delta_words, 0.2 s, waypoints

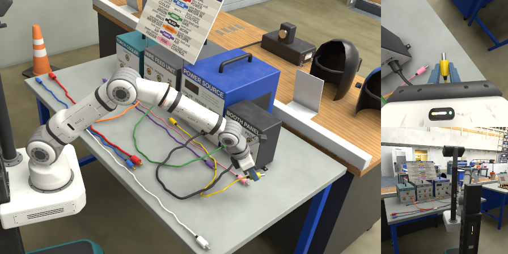R 306 1031 1158, 51 86 8, 17 -1 -99, 21. Base. Camera 1162, 4 59 81, 100 -7 0

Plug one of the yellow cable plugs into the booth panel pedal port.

R left 18 up 7 away 44 ccw 10 tipleft 3 close 21
